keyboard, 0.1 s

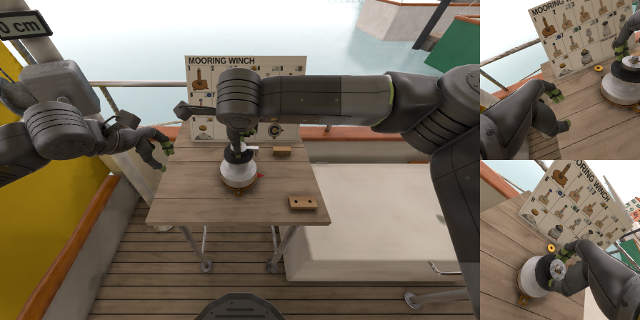R -3 335 359, 6 100 0, 2 0 100, 43, tips 16 18 124, 24 76 125, 6 76 125, -10 43 56, -22 41 51. L -205 356 330, 34 94 0, 0 0 -100, 43, tips 15 -18 124, 23 -76 125, 6 -76 125, -10 -40 67, -22 -39 60. Base. Head 0 38. Camera 470, 0 74 68, 100 0 0

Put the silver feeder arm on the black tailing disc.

R> d13 r4 s1 z6 thumb -1 -4 0 index 0 3 0 middle 0 3 0 ring 0 0 2 little 0 0 1 L> d10 f4 w9 e2 j1
